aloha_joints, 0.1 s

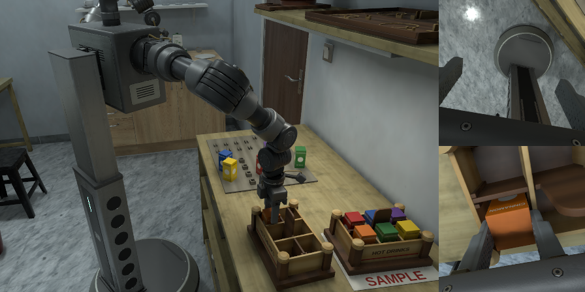R joints 79 107 -122 102 -48 -5 -69, 150 -666 107, 0 0 -100, -49 -87 0, 42. L joints 136 29 -111 144 -59 25 -156, 338 190 416, 0 0 -100, 0 -100 0, 110. Torso joints 866. Base. Camera -519 -1152 770, 61 65 -46, 72 -69 -2
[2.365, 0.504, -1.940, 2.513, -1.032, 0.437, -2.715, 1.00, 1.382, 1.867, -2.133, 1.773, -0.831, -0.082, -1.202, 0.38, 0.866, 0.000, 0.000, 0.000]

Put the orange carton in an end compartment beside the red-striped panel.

[2.366, 0.503, -1.939, 2.513, -1.032, 0.438, -2.714, 1.00, 1.382, 1.867, -2.133, 1.771, -0.830, -0.079, -1.204, 0.48, 0.866, 0.000, 0.000, 0.000]
